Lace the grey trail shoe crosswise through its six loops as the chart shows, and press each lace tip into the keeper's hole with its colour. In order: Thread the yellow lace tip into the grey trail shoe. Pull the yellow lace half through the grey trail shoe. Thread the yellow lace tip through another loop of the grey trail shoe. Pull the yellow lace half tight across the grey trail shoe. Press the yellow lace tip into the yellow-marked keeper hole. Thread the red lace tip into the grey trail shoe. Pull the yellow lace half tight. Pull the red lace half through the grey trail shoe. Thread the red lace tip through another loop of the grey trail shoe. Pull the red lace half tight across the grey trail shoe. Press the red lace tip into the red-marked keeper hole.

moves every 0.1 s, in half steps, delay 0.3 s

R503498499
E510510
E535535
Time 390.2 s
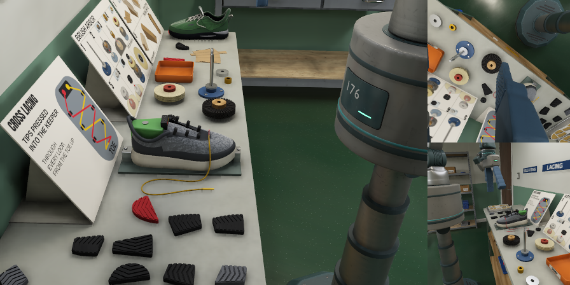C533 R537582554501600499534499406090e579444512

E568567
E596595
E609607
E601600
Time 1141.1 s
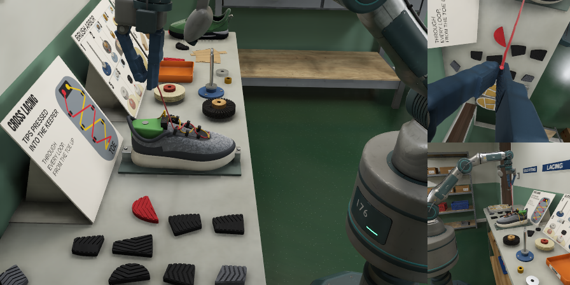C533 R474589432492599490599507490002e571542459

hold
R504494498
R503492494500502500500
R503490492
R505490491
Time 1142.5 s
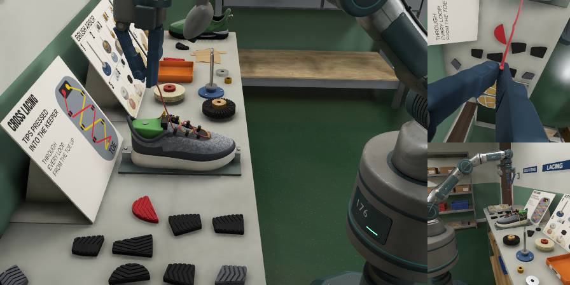C533 R474586430492599490599507489002e570544457

R509574449502496496500
R510574455502496496500
R511576459502496496500
R510576467502496496500
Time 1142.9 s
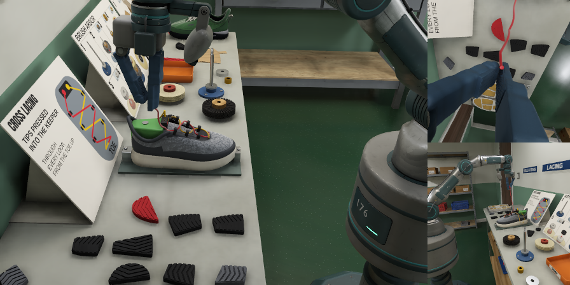C533 R476597422495599491600504491002e570544454

R510578473502496496500
R507582486
R506582496
R506582506
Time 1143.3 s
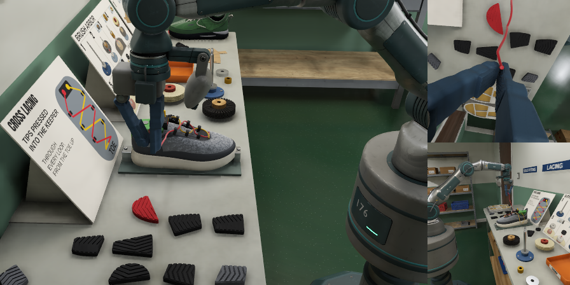C533 R477614414499600493600501494002e568548449

R507584512
R507586516
R507586518
R505576516
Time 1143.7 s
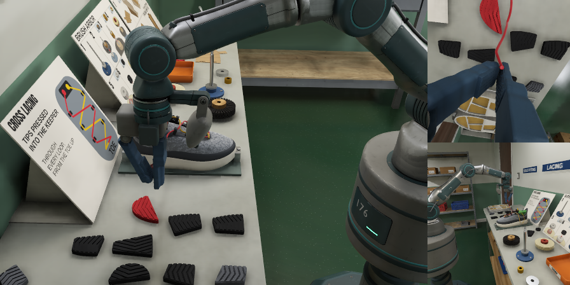C533 R478633412500600494600500495002e566550448

R503564514
R503550510
R504538508
R504522504
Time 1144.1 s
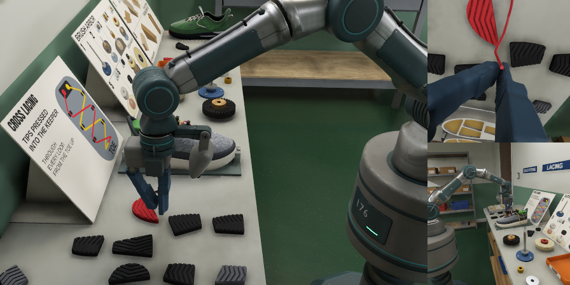C533 R479650415500600493600500495002e564553448

hold
hold
hold
hold
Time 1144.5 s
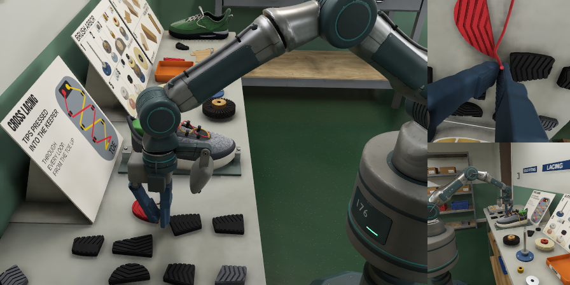C533 R479661417500600493600500495002e562556448

hold
hold
R502496502500500500514
R502496502500500500505
hold
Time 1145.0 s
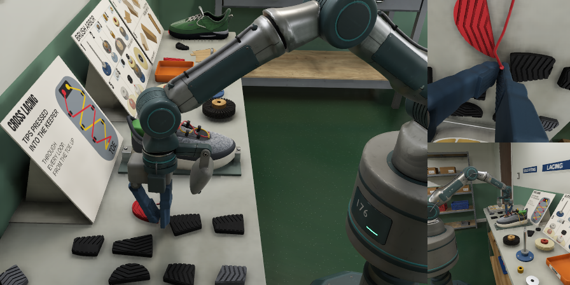C533 R479661417500600493600500495002e562556448

R502498500
hold
hold
hold
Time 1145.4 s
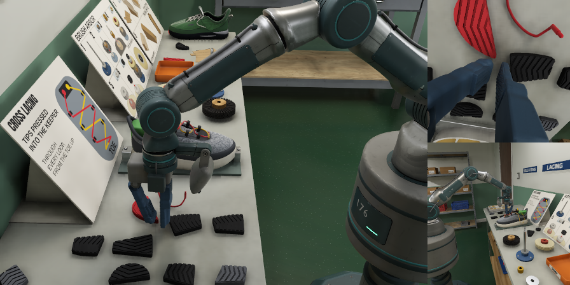C533 R479660417500600493600500495011e562556448

hold
hold
hold
R502482502500500500507
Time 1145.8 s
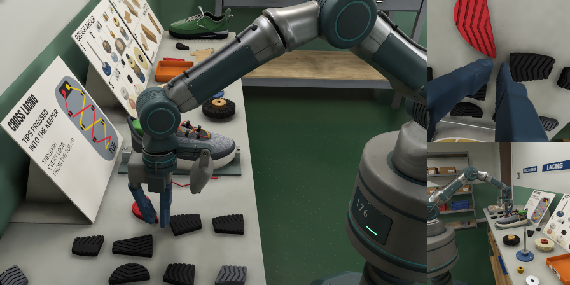C533 R479661417500600493600500495011e562556448

R502466506
R501464520506498502500
R504476540514498499500
R505482558522498499500
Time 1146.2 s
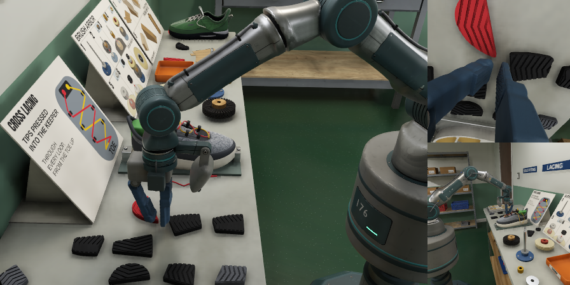C533 R479658417500600493600500495011e562555449

R505484570528498499500
R505486574530498499500
R505488576530498499500
R505488578528496499500
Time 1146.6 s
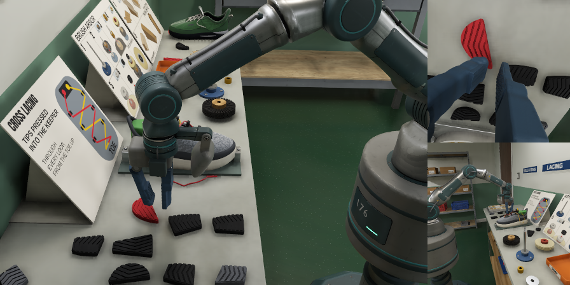C533 R480654426500600505600500497018e564553450

R506486578530496499500
R507486576530498499500
R507486568528498500500
R504490544518498500500
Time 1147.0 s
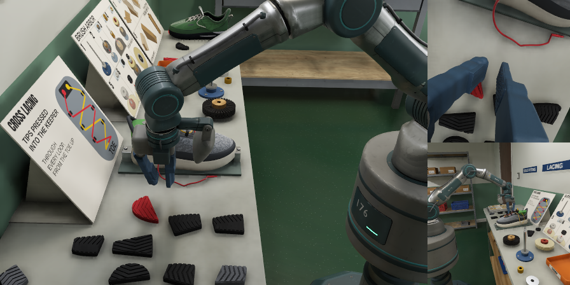C533 R480651443500597525600500499018e564551451

hold
hold
hold
hold
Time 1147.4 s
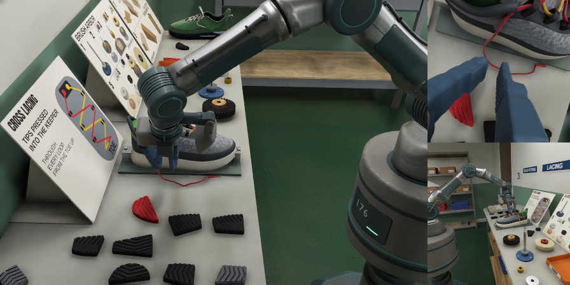C533 R481649454500592540600500500018e564551452

hold
hold
hold
hold
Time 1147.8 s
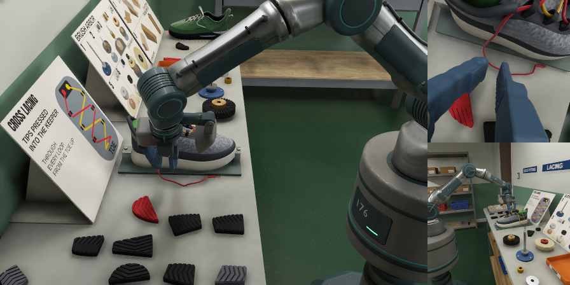C533 R481649454500591541600500500018e564551452

hold
hold
hold
R492508506494502512496
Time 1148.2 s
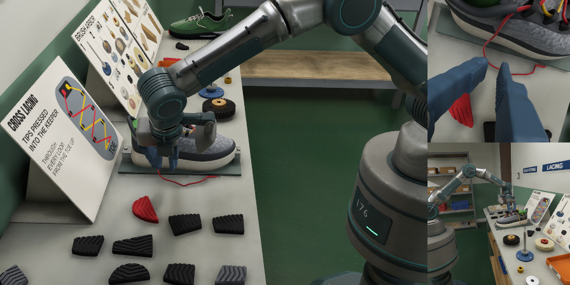C533 R481649454500591541600500500018e564551452

R482518514486506522500
R478522518481508526500
R477524517481508527500
R477522514482506528500
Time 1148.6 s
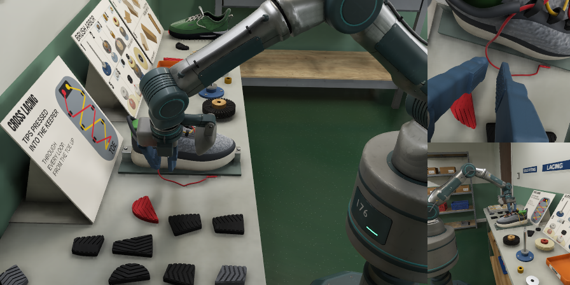C533 R480650454497592539600503500018e565550453

R479520513483506526500
R487510508488504518500
hold
hold
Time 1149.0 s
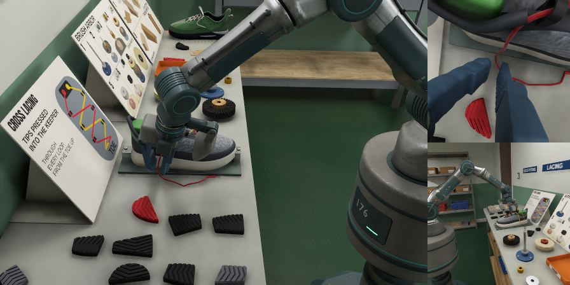C533 R474657458479594526597524491014e567546458

R504498499
hold
R503496506
R504494511
R504494513
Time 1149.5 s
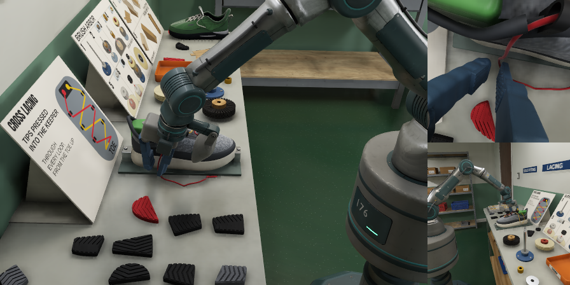C533 R473658459474594523595529489014e568545460

R504496511
R502496510
R501494508
R501494504
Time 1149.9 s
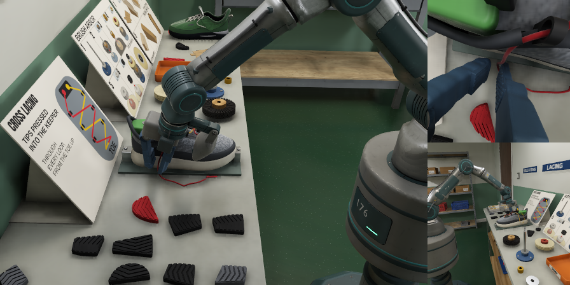C533 R473657461474594523595529489014e568544461

hold
hold
hold
R502498500500500500486
